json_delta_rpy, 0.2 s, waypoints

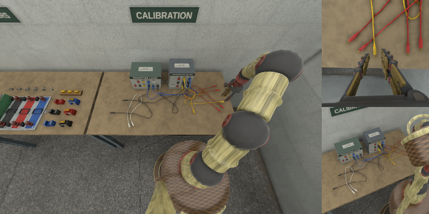R 525 -405 78, 0 0 -100, 100 -4 0, 34. Base. Camera 42 180 926, 46 -4 -88, -10 -100 0

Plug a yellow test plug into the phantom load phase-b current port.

{"arm": {"position": {"x": -1.8, "y": 9.3, "z": -20.2}, "rotation": {"roll": 0.1, "pitch": 0.0, "yaw": 0.5}, "grip": 0.16}, "base": {"forward": 0.2, "left": 0.0, "turn_left": 0.0}}
